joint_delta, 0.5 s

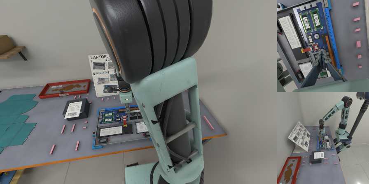R joints -55 18 -39 122 15 46 -84, 396 132 851, 0 -1 -100, 100 1 0, 0. Torso joints 244. Base. Camera 1 123 1384, 71 -10 -69, -14 -99 0

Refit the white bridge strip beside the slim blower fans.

R509512509506511484490499 B500500500
